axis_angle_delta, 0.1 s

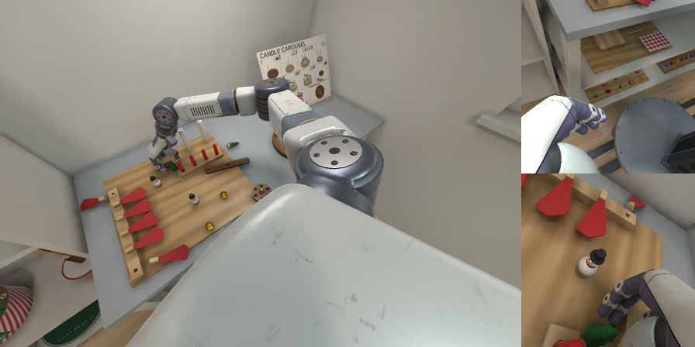R 604 -233 801, -8 -11 -99, 57 81 -14, 35, tips 15 22 124, 24 72 125, 7 72 125, -10 40 66, -21 39 60. L 151 333 824, -57 -37 -74, -79 49 37, 96, tips 15 12 123, 21 -106 124, 4 -106 125, -13 -107 122, -28 -104 102. Base. Head -58 55. Camera 88 -61 1337, 30 -49 -82, -85 -53 0

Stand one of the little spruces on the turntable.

right position: 0.0 0.0 -1.0; rotation: 0.03 -0.10 1.00 0.4; gripper: 3.5; thumb: 0.0 0.0 0.0; ring: 0.0 0.0 -0.1; little: 0.0 0.0 0.0
left position: 0.0 0.0 0.0
base: 0.0 0.0 0.0
head: 0.1 0.0
